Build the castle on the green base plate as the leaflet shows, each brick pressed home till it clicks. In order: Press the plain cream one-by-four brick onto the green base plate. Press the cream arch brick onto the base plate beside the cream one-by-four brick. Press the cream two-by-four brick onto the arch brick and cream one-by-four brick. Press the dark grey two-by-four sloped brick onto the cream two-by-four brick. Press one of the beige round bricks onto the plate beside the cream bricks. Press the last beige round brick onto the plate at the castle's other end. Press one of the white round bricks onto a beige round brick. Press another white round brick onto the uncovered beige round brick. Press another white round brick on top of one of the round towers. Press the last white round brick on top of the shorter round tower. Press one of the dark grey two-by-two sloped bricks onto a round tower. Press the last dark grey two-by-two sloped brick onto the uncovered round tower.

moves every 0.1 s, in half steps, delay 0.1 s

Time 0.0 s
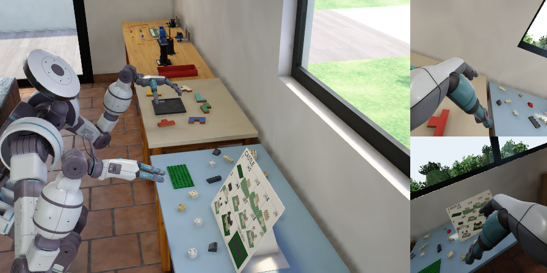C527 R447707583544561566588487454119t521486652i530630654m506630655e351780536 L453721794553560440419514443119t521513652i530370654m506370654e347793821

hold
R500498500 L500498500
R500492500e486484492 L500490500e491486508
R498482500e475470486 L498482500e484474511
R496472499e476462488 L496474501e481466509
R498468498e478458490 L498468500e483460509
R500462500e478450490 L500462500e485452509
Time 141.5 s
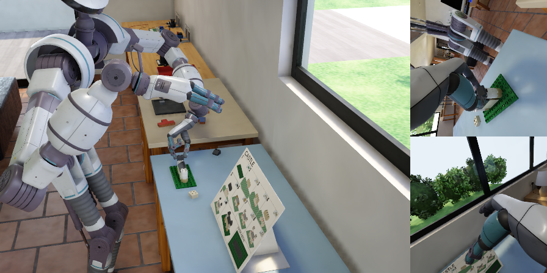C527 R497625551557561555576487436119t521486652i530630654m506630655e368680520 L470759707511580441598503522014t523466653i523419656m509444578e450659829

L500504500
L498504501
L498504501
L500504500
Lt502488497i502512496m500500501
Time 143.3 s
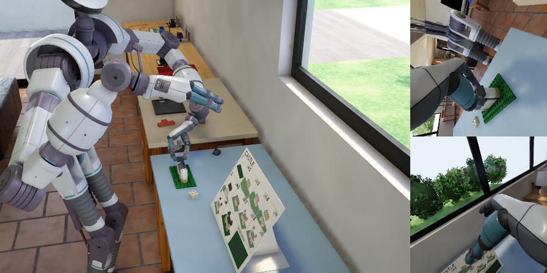C527 R496625552557561555576487436119t521486652i530630654m506630655e368680520 L470762707511579440598503521013t521465653i523420655m509444579e450661828

hold
L500516496
L500512496
L500510496
hold
hold
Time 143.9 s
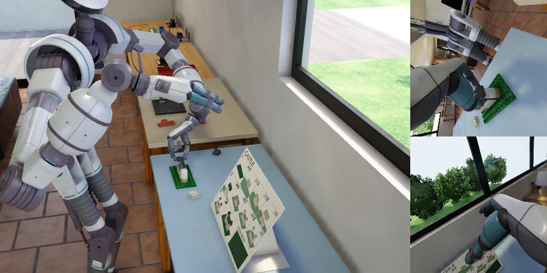C527 R496625552557561555576487436119t521486652i530630654m506630655e368680520 L470762707511579440598503521013t520466653i523421655m509444579e450661828

L502510499t502485497i503515496
L502508499t499500500i500501500
L502506499t500501500i500499500
L504504498
Lt501500500
L502498499t501501500i500500499
Lt501505500i500496500m500500501
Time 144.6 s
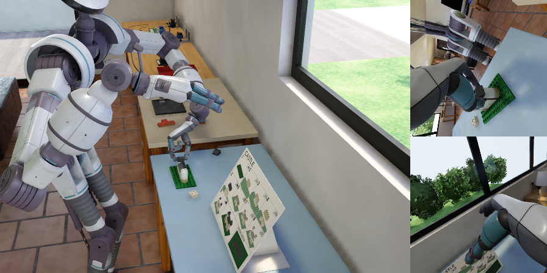C527 R496625552557561555576486436119t521486652i530630654m506630655e368680520 L470762707510580440598503521017t520468653i523418655m509444579e450661828

L500492500t501509500i499490500m500501506
L500468500t501511500i498488500m500500507e497480508
L502446504502496499500t501511500i499489500m499500507e492468516
L509448511507484501500t500510500i499490500m499500507e483464522
L516466517510472504500t500509500i500491500m500501506
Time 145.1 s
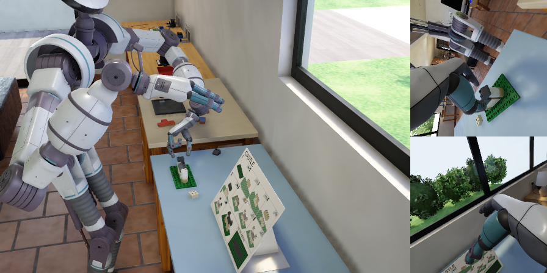C527 R497625552557561555576486436119t521486652i530630654m506630655e368680520 L471755707512580441598502522034t521479653i521406655m509444586e449657830

L524482521510466504500m500501505
L522500523511466506500t500502500
L522506521511466506500
L524508521511466506500
L524510521509466507500
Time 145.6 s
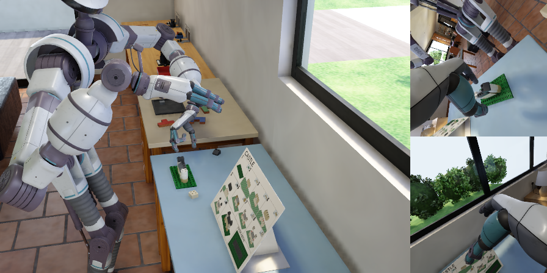C527 R496625552557561555576487436119t521486652i530630654m506630655e368680520 L477751713523586455587503550046t521487653i521397655m508445593e444651835

L524510523509466507500
L524510523509466507500e492486507
L526508522508466510500
L526508522508466510500
L526510522508466510500
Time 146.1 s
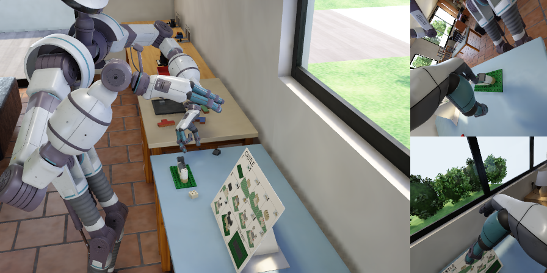C527 R496625552557561555576487436119t521486652i530630654m506630655e368680520 L483754719528591470569502573046t521487653i521397655m508445593e441649837

L526510522506466510500
L526508522506466510500
L526508522506466510500
L527510524505466511500
L527510524505464511500
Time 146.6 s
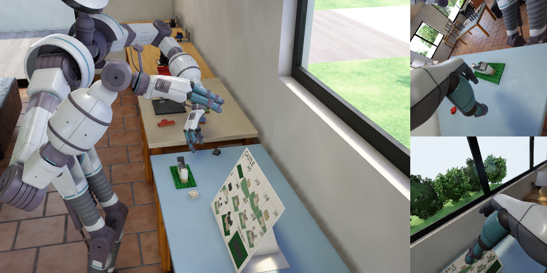C527 R496625552557561555576487436119t521486652i530630654m506630655e368680520 L491757726525596487539502592046t521487653i521397655m508445593e440647838

L527510524505466511500e503490501
L529508523503466512500
L529508523501466513500
L527510524501466513500
L528510525501466513500
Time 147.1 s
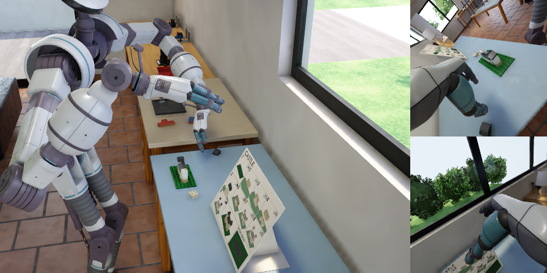C527 R497625551557561555576487436119t521486652i530630654m506630655e368680520 L498759733515599497507502600046t521487653i521397655m508445593e440646838

L528510525499466513500
L529510525498466512500
L528510525498466512500
L528510525496466512500
L528510525496466512500
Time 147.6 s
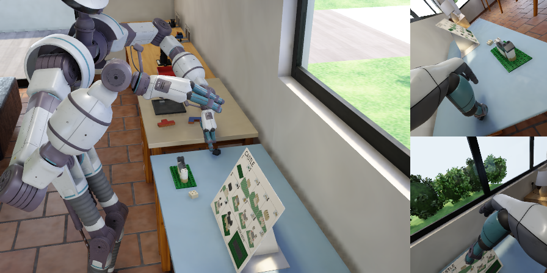C527 R497625552557561555576487436119t521486652i530630654m506630655e368680520 L505762740503600500474501597046t521487653i521397655m508445593e439646838

L528510525496466512500e504494498
L530510527496466510500
L530510527493466509500
L525514529494466511500
L527510528493466509500
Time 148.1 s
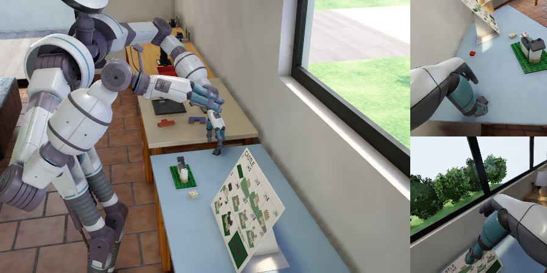C527 R497625551557561555576487436119t521486652i530630654m506630655e368680520 L513765746492600494445501583046t521487653i521397655m508445593e439646838

L528508527490466508500
L526510526490468508500
L522508521494474507500
L515506516495480504500
L508504510
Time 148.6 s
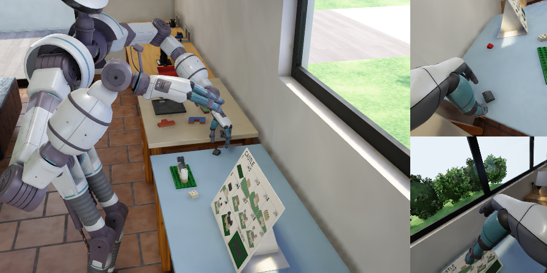C527 R496625552557561555576487436119t521486652i530630654m506630655e368680520 L519768753487598484423500563046t521487653i521397655m508445593e439647838

hold
L500500500500500500500
hold
hold
L490512491t500498500i500501500
L477526481t500494500i500505500
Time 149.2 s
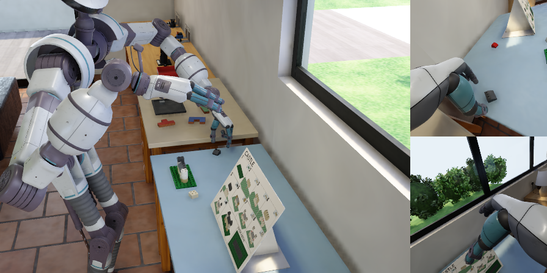C527 R497625552557561555576487436119t521486652i530630654m506630655e368680520 L520768754487597482420500560046t521487653i521397655m508445593e438647839

L474536478500498500500t500491500i500508500e516506491
L482536482t500489500i500510500
L490526487t501489500i501510500
L495516493t500490500i501511500
Lt500491500i501511500
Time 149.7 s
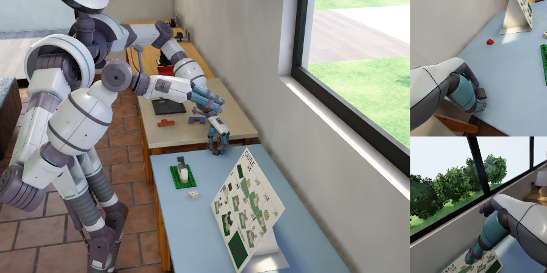C527 R497625551557561555576487436119t521486652i530630654m506630655e368680520 L515776749487597482419500559026t521474653i522409655m508445593e441649837

L498502501t500491500i501511500
Lt500490500i500506500
Lt500501500i500502500
Lt501494498i502509497m500500498
Lt502487496i503518495m500501496
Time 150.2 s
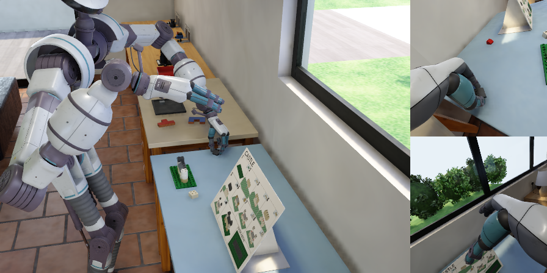C527 R496625552557561555576487436119t521486652i530630654m506630655e368680520 L515777749487597482419500559015t521467654i523418656m508445593e442649836

Lt502479494i503521493
Lm500500496
L499496498t502478494i503520494m500500496
L497474493500498500500m500500496
L492452486500496500500m500500496
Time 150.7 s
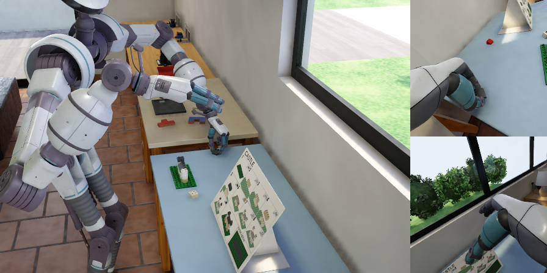C527 R497625552557561555576487436119t521486652i530630654m506630655e368680520 L515776749487597482419500559013t521466653i523420655m509446586e442649836

L481456473500490500500
L473472461500486500500t503479494m500500496
L474482457500484500500
L471482449500482500500m500500497
L461482436501476502500m500499498
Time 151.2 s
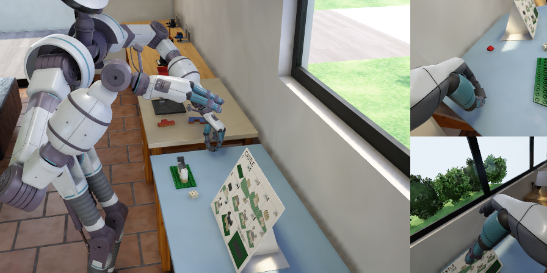C527 R496625551557561555576487436119t521486652i530630654m506630655e368680520 L510767740489598481413500549013t521466653i523420655m509446581e435650839

L454480424500470500500
L451478416500468500500
L448478415500468500500
L450478414499468498500
L450480414499468498500
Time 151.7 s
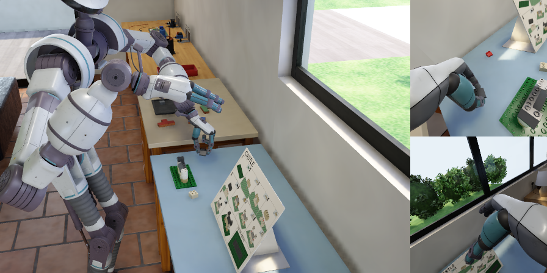C527 R496625551557561555576487436119t521486652i530630654m506630655e368680520 L497761719494597478403499523013t521466653i523420655m509445579e433662837

L448482415500470500500
L446482416501470502500
L448482413503468501500
L448484413503470501500e536600414
L451488416503472501500e533596405
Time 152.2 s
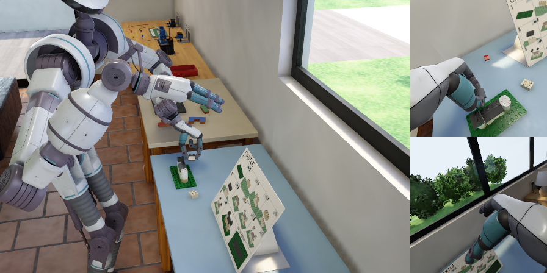C527 R496625552557561555576487436119t521486652i530630654m506630655e368680520 L484755696501597477400500493013t521466653i523420655m509445579e440684823

L459500430503476501500e522586411
L471518456502484499500e509560438
L485528478500492500500
L495518493
L499508498
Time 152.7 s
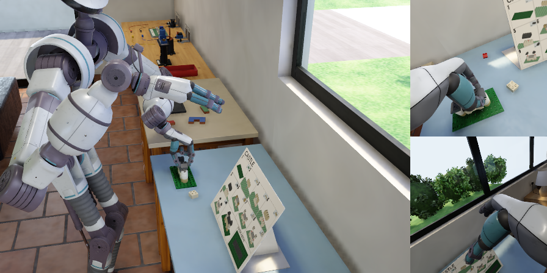C527 R496625551557561555576487436119t521486652i530630654m506630655e368680520 L476757684505597478403500477013t521466653i523420655m509445579e444703806

hold
hold
hold
hold
L501506497503496501500
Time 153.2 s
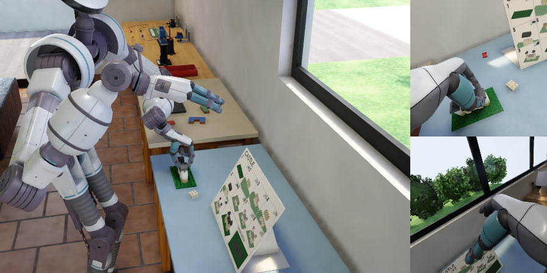C527 R497625551557561555576487436119t521486652i530630654m506630655e368680520 L476758684505597478403500477013t521466653i523420655m509445579e443703805

L500510494503494501500
L500508494
L501504497
L503504501
L501504502
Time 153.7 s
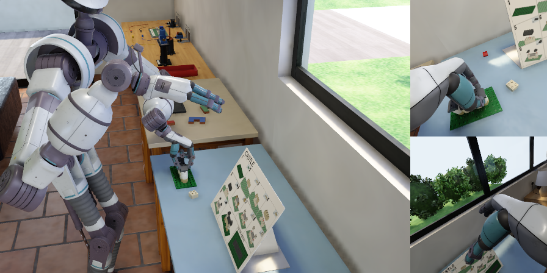C527 R497625551557561555576487436119t521486652i530630654m506630655e368680520 L476759683505598479403500475013t521466653i523420655m509445579e444705803

L501504502
L501504502
hold
hold
L501504502500498500500t504476492i504524492m500499499
Lt504473491i504526491
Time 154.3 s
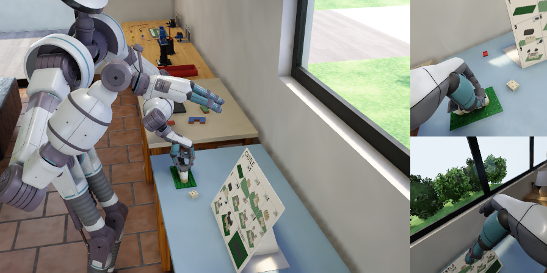C527 R496625551557561555576487436119t521486652i530630654m506630655e368680520 L477760683505598479403500475013t521466653i523420655m509445579e443705803

L503508501i504527490
L502514499t504473491
L500520500
L500522500
L500522500
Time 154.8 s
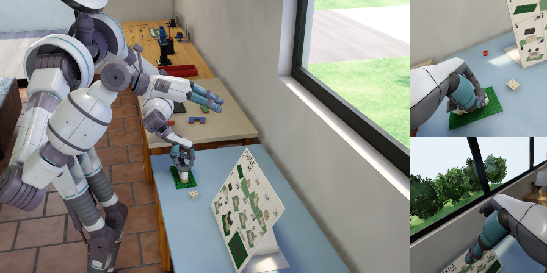C527 R496625552557561555576487436119t521486652i530630654m506630655e368680520 L477761683505598479403500474013t521466653i523420654m509444578e443705803

L500524500t503473492i505527491
hold
hold
L500520500
L502514499
hold
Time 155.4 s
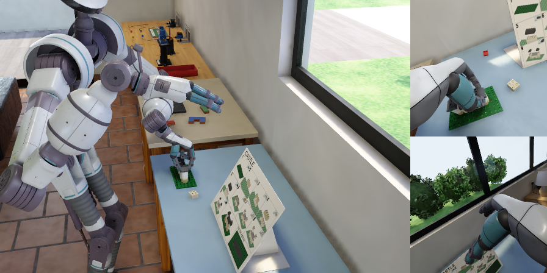C527 R496625552557561555576487436119t521486652i530630654m506630655e368680520 L477761683506598479404500474013t522466652i525421655m509444578e442705803

hold
hold
hold
L497510499t501479494i502521493
L497506499t500493498i500507498e506500498
L497504499t500501500i501500500e506498498
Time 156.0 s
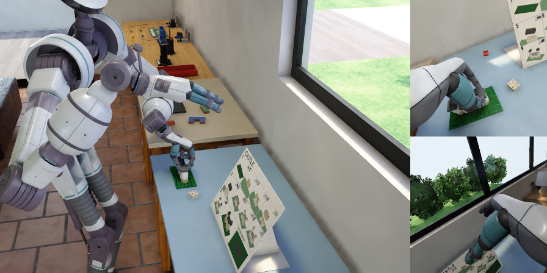C527 R496625552557561555576487436119t521486652i530630654m506630655e368680520 L477761683506598479404500474013t522466653i525420655m509444578e442706803

L497502499i501500500
Lt500501500i501500500
L497500499t500501500
Lt500503500i499498500
L500500500t500505500i498494499m500501504
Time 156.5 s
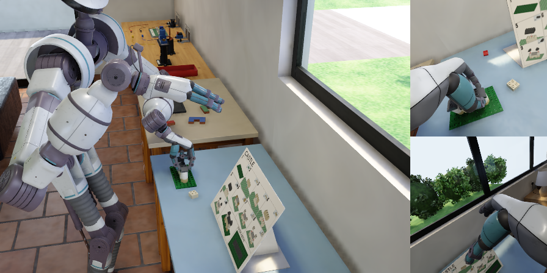C527 R496625552557561555576486436119t521486652i530630654m506630655e368680520 L476761683505598479403500474017t522468653i525418655m509444578e443705803

Lm500502509
Lt499501500i498496500m500502509
Lm500501509
hold
hold
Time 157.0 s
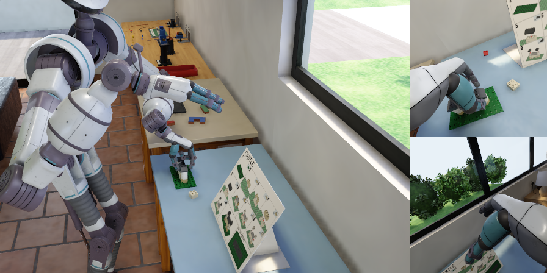C527 R496625552557561555576486436119t521486652i530630654m506630655e368680520 L476761683505598479403500474023t521472653i522412655m509446589e443705803

L498502501m500499502
hold
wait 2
L500474500t500504501i499496500
L504446505t500508501i499493500
L521438524497508499500t500511500i499490500e512454536
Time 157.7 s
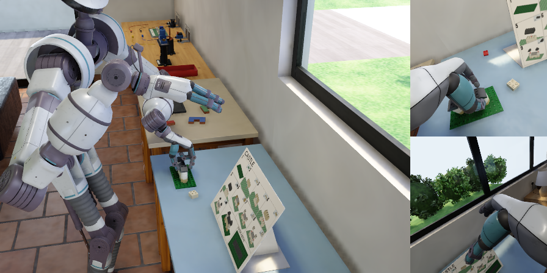C527 R497625552557561555576487436119t521486652i530630654m506630655e368680520 L476759683505598479403500474024t521473653i522411655m509445592e443705803

L538450545493516499500i499492500e503422572
L554468564488522498500i500495500e482398600
L563486576487526499500e465388605
L569494580487528499500e456384598
L569494580485528500500e455388585
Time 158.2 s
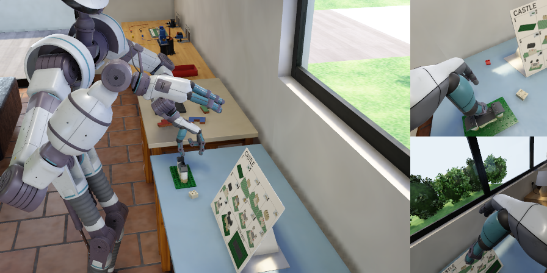C527 R497625552557561555576487436119t521486652i530630654m506630655e368680520 L487748695503596472401500489040t521483653i521400655m509445593e441685822

L570496582485526500500e457396569
L570498582486526502500
L572494581486528502500
L569496580484526502500
L560494568486520502500
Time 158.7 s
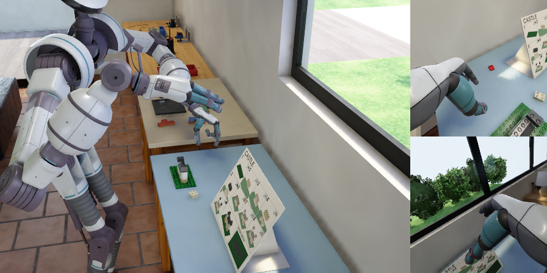C527 R496625551557561555576486436119t521486652i530630654m506630655e368680520 L505746716493592461401499515040t521483653i521400655m509445593e432659838

L548494554490516502500
L540498544492514501500
L538498541494514500500
L537498539494512500500
L535498538494512502500
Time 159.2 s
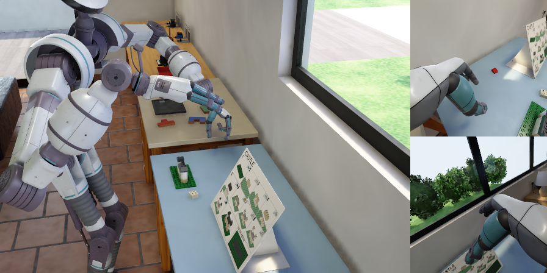C527 R496625551557561555576487436119t521486652i530630654m506630655e368680520 L517745730485588455405500531040t521483653i521400655m509445593e432649841

L532500537494512502500
L531498535494512502500e501516497
L531498535494512502500e497526497
L531500535494512502500e501528493
L522496523496508502500
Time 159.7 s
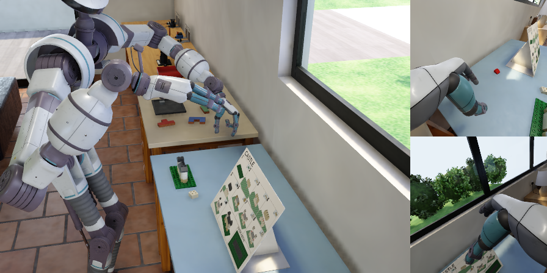C527 R497625552557561555576487436119t521486652i530630654m506630655e368680520 L526745739478585452409500541040t521483653i521400655m509445593e433651840

L507500508498504501500
hold
hold
hold
hold
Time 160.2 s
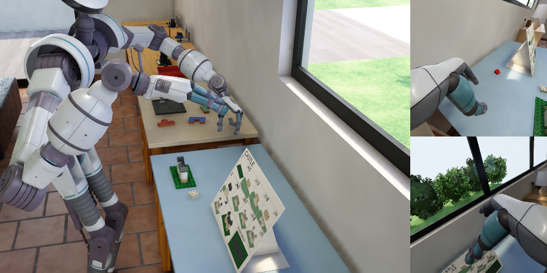C527 R496625551557561555576487436119t521486652i530630654m506630655e368680520 L529744742476584451411500545040t521483653i521400655m509445593e434653839

hold
hold
hold
hold
hold
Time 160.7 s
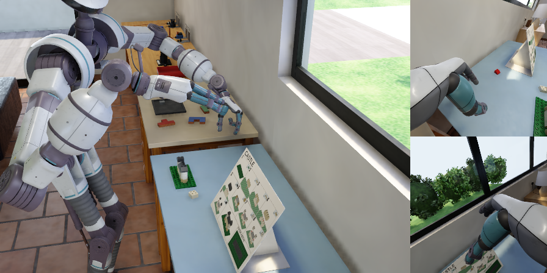C527 R497625552557561555576487436119t521486652i530630654m506630655e368680520 L529744742476584451411500545040t521483653i521400655m509445593e434653839

hold
hold
hold
hold
hold
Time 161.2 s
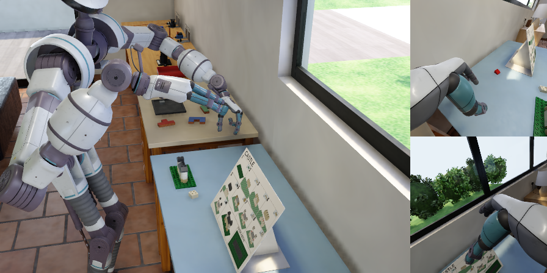C527 R496625551557561555576487436119t521486652i530630654m506630655e368680520 L529744742476584451411500545040t521483653i521400655m509445593e434653839

done
